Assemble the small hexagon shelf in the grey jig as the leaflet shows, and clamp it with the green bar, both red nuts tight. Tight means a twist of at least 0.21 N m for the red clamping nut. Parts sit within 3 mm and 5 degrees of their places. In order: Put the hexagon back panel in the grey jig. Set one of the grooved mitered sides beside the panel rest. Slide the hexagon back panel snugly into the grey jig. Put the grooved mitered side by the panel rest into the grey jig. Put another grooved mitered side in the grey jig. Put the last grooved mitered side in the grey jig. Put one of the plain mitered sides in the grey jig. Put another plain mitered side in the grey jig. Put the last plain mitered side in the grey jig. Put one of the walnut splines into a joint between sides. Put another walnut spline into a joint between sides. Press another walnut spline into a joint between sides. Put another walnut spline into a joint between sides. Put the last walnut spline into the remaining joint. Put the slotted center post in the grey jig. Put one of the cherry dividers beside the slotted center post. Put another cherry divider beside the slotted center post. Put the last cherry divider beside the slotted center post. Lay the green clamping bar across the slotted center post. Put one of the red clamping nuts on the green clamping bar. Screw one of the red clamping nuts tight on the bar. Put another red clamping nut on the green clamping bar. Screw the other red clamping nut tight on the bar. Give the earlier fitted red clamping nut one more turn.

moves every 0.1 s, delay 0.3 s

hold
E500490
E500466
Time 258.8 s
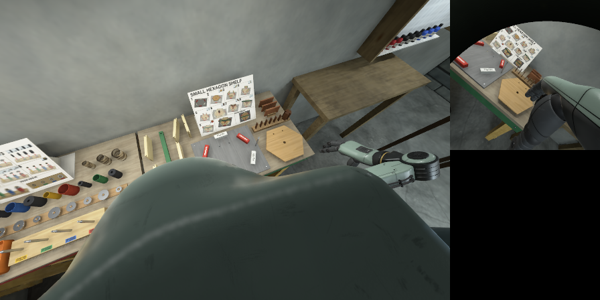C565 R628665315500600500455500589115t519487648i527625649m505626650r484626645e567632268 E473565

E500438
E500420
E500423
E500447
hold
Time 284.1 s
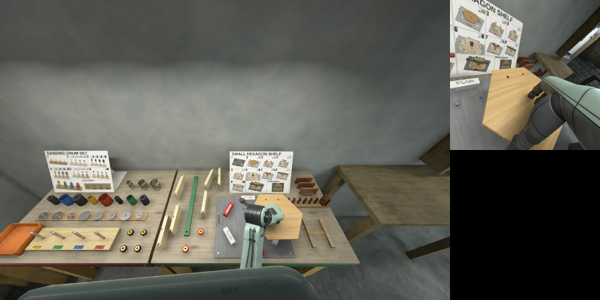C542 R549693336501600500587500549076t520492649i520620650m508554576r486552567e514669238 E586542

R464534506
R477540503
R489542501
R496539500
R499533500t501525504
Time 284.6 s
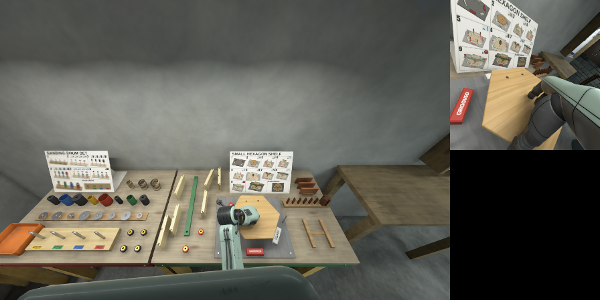C542 R528705339500600499587500550076t518491648i520619650m508554576r486552567e514669238 E586542

R500521499
R501510499
R500506499
Rt503527504i500478503
hold
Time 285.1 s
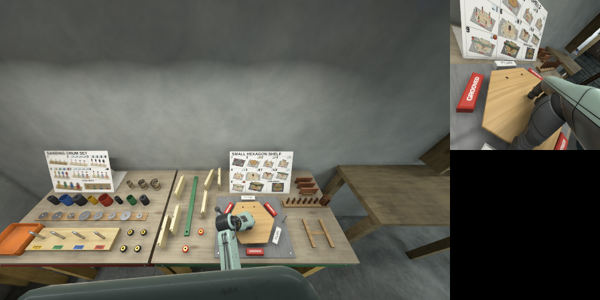C542 R526722339499600499587502550077t518490648i521618651m508554576r486552567e514670236 E586542

hold
R500502498
R500499498
R500493499502501497500
R500488500503501498500
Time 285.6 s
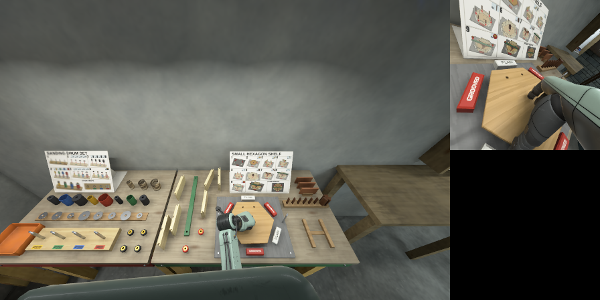C542 R526722339497600499587503550077t518490648i520618651m508554576r486552567e514669236 E586542

R501490501505501500500
R502497501506502501500
R502506500505502501500
R501512500
R501510500
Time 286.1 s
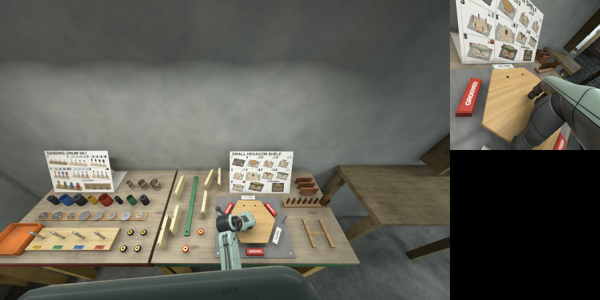C542 R526719339497600505588500548076t520491649i520619650m508554576r486552567e514670233 E586542

R500505500
R500502500
R500500500501500499500
hold
hold
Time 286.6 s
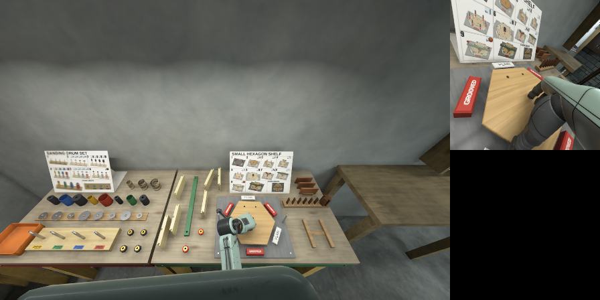C542 R527723339497600507588500547076t520491649i520619650m508554576r486552567e514670232 E586542

R500503500500499499500
R500506501499498498500
R500507500498498499500
R500505500
R500504500500500501500
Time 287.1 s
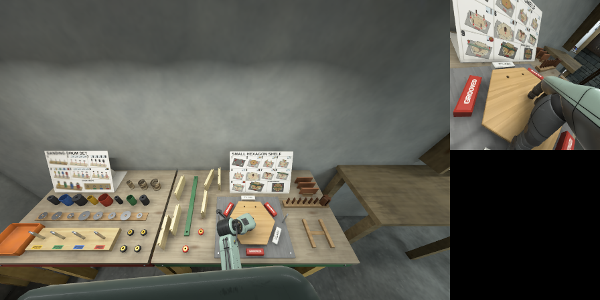C542 R527724340498600507588499548076t520491649i520619650m508554576r486552567e514670232 E586542

R500504500500500502500
R501503500
hold
hold
R500499500
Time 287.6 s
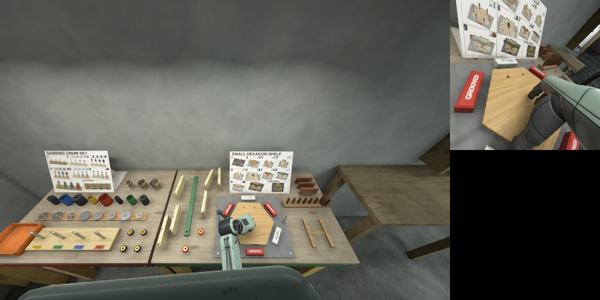C542 R527727340496600505587501549076t520491649i520619650m508554576r486552567e514670233 E586542

R500499500500500500500
hold
hold
R500499500
hold
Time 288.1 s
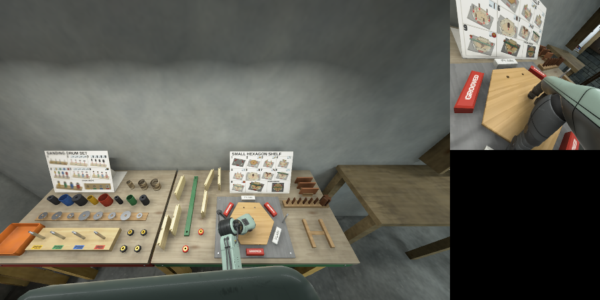C542 R527727340496600505587501549076t520491649i520619650m508554576r486552567e514670232 E586542

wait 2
Rt500524504
R500500500t500511502i500489502
Rt500501500i500501500
R502499500498500503500t500499500
R504498501495499508500i500501500
R506496502493499512500
R507496503492499514500
R508497504492499514500i500502499
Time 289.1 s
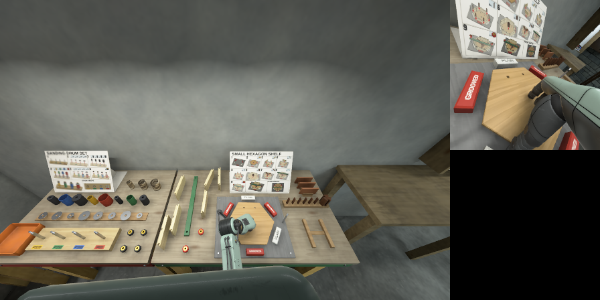C542 R527727340492600503587505549077t520490648i520619650m508554576r486552567e514670234 E586542

R508498503491499515500i500504499
R507498503490498515500
R507499503490498516500i501507498
R507500504490499516500i501508498
R507500504490499516500i502509498
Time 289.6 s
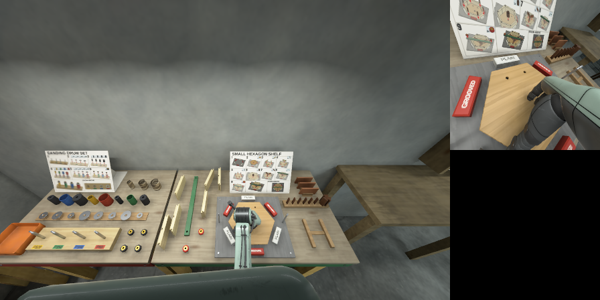C542 R530722342468594490581532549076t520490648i519616651m508554576r486552567e516669246 E586542

R506500504490499516500i502511497
R506500504490499516500i502512497
R506500504490498516500i502513496
R507500504489498516500i503514496
R506500504490499515500
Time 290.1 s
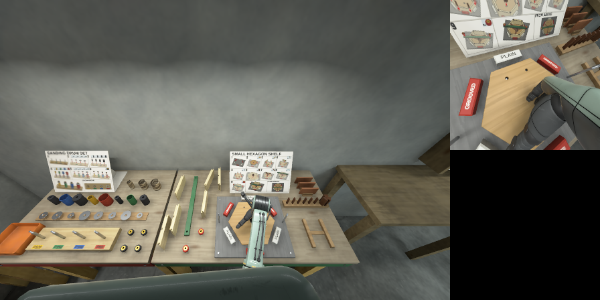C542 R532719343447582477570557544075t520490648i519615651m508554576r486552567e521667257 E586542

R505501503492499513500i503514496
R503502503495499509500
R501503502i503514496
hold
Ri504514496
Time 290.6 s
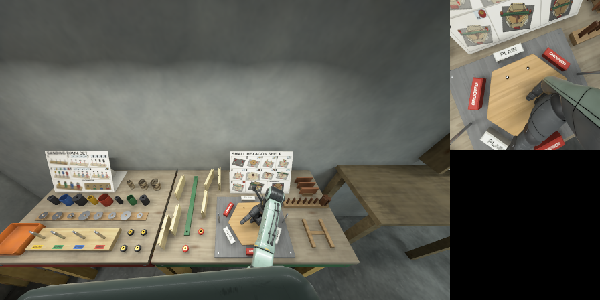C542 R534715343429561465551579534077t520490648i519618651m508554576r486552567e529661271 E586542

hold
R501505502
Ri504514495
R502505503498499503500
R503504504496499506500
